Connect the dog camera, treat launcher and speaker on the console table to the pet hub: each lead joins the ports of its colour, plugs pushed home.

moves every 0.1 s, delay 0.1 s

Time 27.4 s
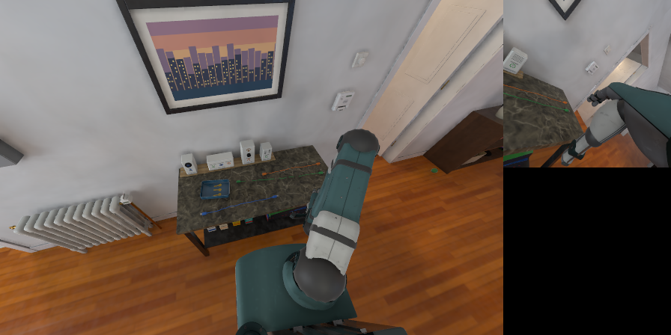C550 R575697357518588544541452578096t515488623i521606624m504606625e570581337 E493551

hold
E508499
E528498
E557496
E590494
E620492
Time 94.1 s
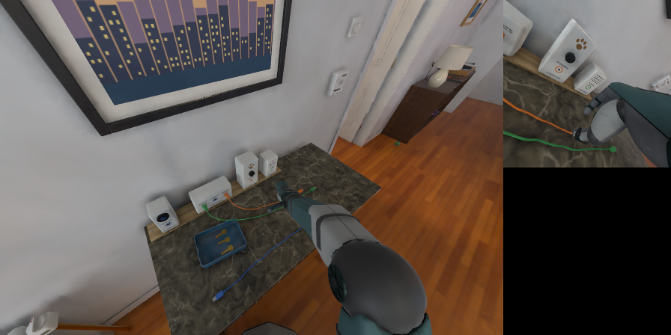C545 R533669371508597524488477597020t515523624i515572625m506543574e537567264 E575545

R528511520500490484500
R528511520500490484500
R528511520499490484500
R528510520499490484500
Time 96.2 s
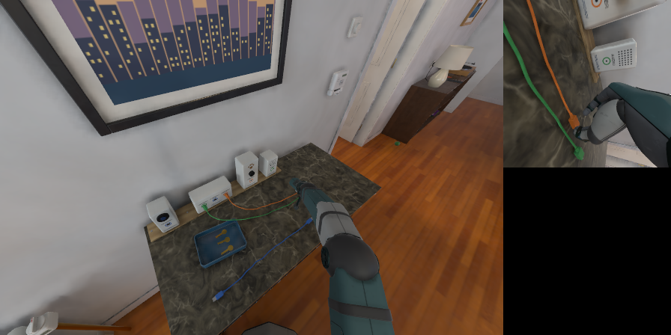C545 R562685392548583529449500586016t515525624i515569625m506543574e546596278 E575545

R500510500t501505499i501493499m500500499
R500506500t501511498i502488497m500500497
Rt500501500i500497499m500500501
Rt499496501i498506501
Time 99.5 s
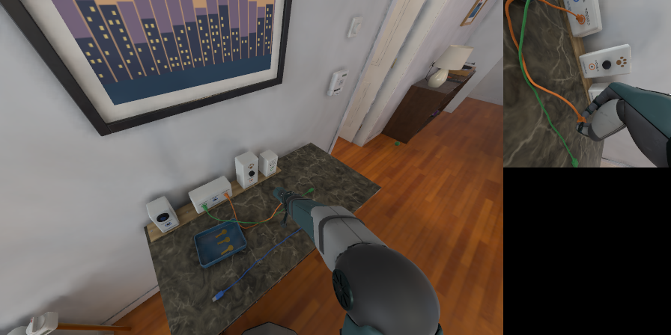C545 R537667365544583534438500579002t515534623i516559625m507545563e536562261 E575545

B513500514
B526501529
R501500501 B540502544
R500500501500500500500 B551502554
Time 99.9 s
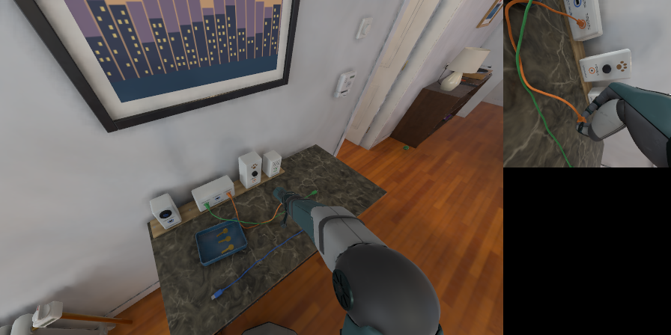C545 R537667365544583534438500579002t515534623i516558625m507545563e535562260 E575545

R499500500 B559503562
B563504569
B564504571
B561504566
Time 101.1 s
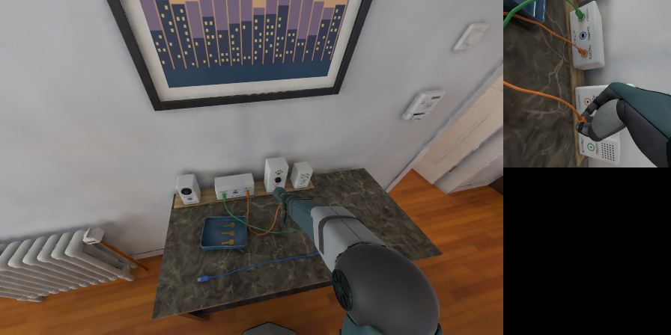C545 R537667365544583535438500579002t515534623i516558625m507545563e536562261 E575545

hold
R498501500499496497500t503518494i503482492 B500500500
R496502501497493493500t504524490i505476488
R495503501496490491500t504525490i505475488
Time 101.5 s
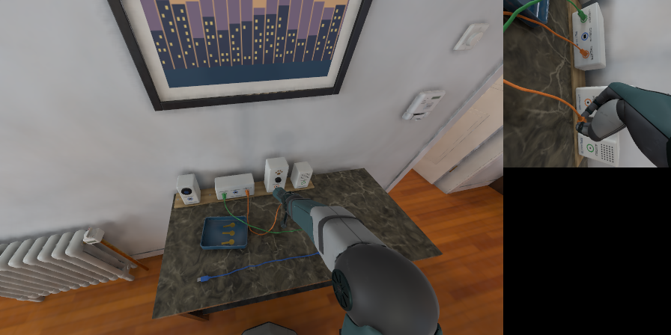C545 R536667365546582535436503576002t516534623i516558625m507545563e536562261 E575545

R495504501496489490500t503527489i505475488
R495504501496488489500
R495504501496488490500
R495504501496488490500
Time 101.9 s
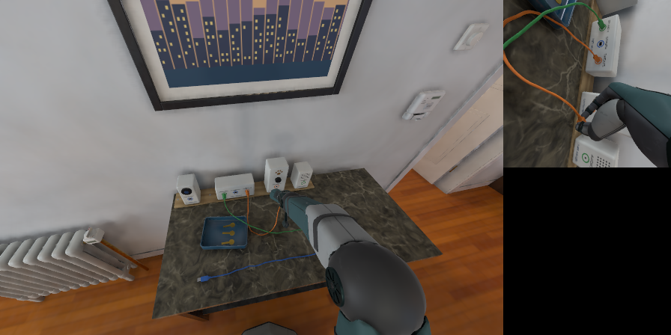C545 R535669366552577538426518565002t516534624i516558624m507545563e534564262 E575545

R495504501495488490500
R495503501496488490500
R495504501496488491500
R495504501496488491500
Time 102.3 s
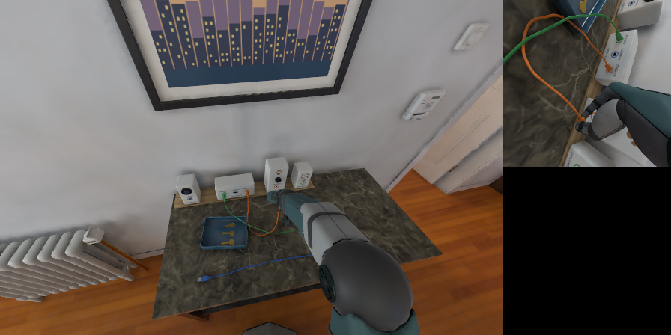C545 R533670366555571543419532550002t516534624i516558624m507545563e533565263 E575545

R495504501496487491500
R495504500496487491500
R495503500496487491500
R496504500496487491500
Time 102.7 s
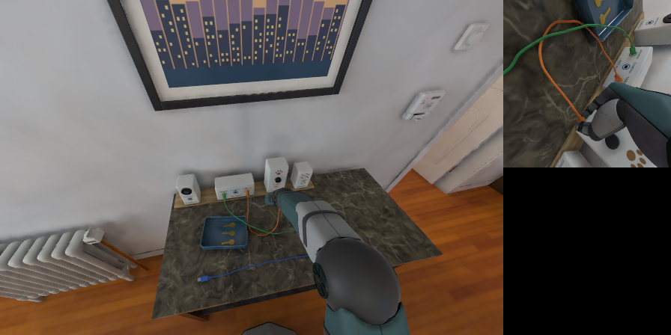C545 R530672367556566550417547530002t516534624i516558624m507545563e531568265 E575545

R496504501496487491500
R496504501496487492500
R496503501496487492500
R496503501496487492500
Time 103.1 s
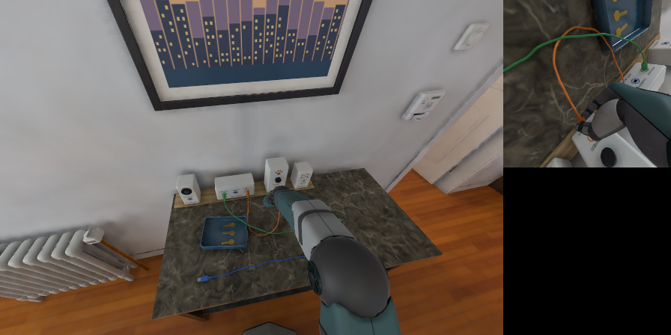C545 R529673367554563556419557513002t516534624i516558624m507545563e531569266 E575545

R496504500496487492500
R496504501496486492500
R496504502496486493500
R496507508497489494500
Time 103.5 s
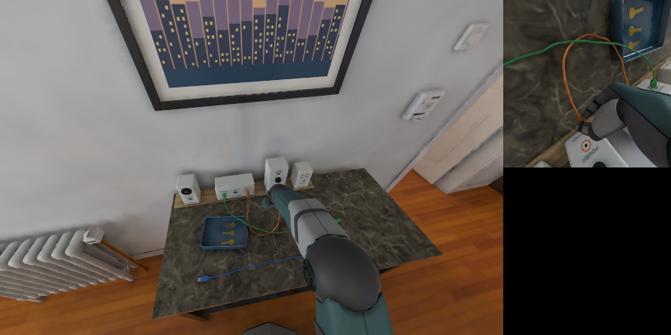C545 R527675368549560563426567494002t516534624i516558624m507545563e530572268 E575545

R495509515498492496500
R496508520499495497500
R497504519
R498501512
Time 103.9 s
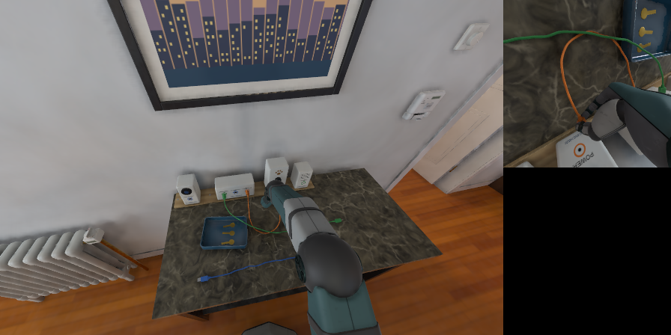C545 R525678375546559566431570485002t516534624i516558624m507545563e528578271 E575545

R499500504500500500500
hold
hold
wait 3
R507497503500501500500
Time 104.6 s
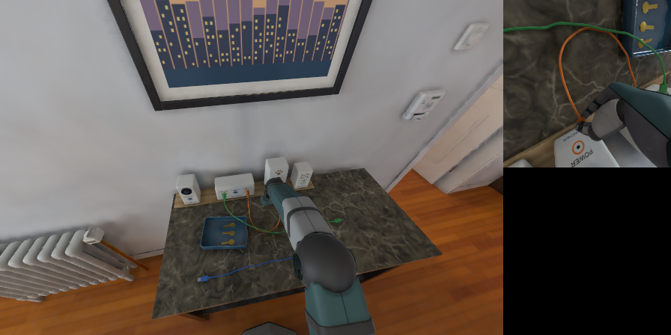C545 R525678377545559566431570485002t516534624i516558624m507545563e528581273 E575545

R513495507500502500500
R513495510500503500500
R509496511
R504497510
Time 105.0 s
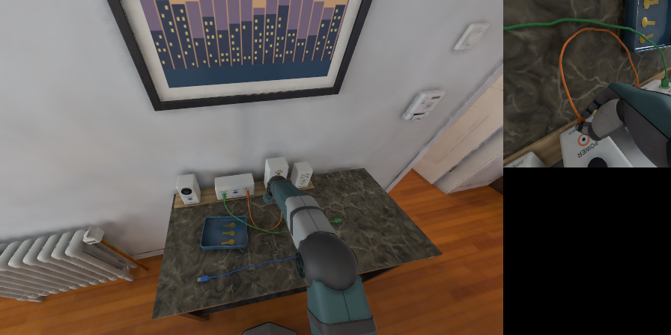C545 R529677380547559565430570486002t516534624i516558624m507545563e530584274 E575545

R501499507
R500500506
R499500506
R499500504
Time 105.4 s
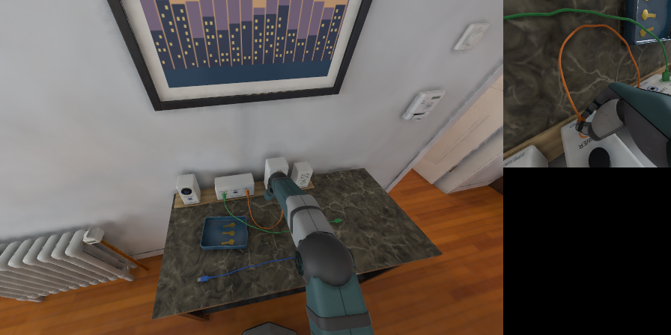C545 R529676383547559565430570487002t516534624i516558624m507545563e530586275 E575545

hold
hold
hold
hold
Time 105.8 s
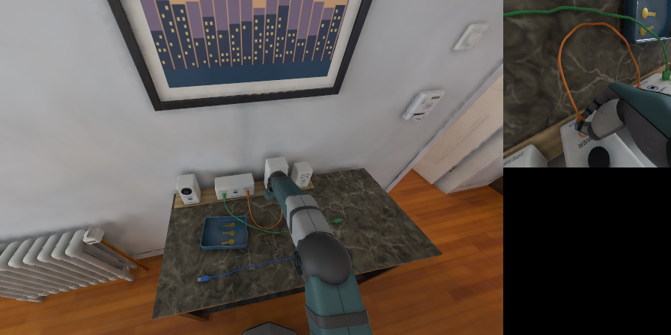C545 R529676383547560565430570487002t517534624i516558624m507545563e530587276 E575545

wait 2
R501499503t502529487i506472486
R502498505t502530486
R503498506
R502497508t501530486i506471485
R501497509
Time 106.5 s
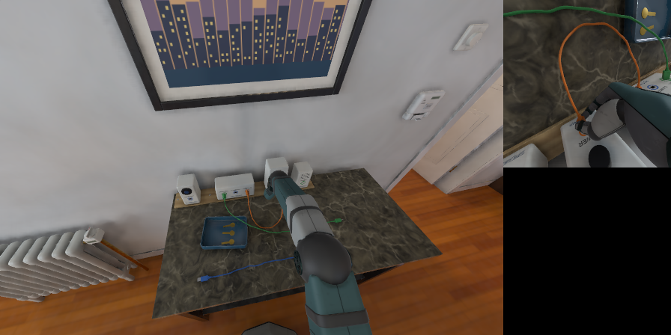C545 R529676384548560565430570486001t517535623i516558624m507545563e530588276 E575545

R501498510
R501499509
R501500508
R501498507
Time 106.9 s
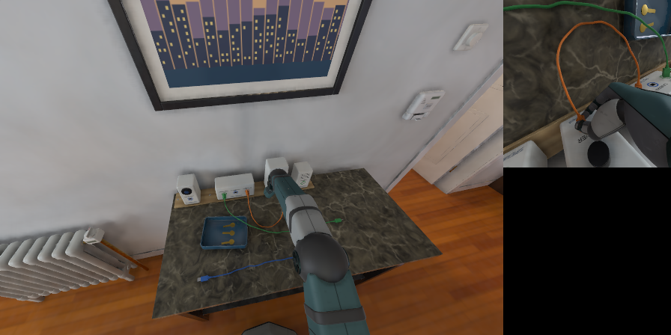C545 R529676386548560564430570486001t518535623i516558625m507545563e530590277 E575545

hold
R501499507
hold
hold
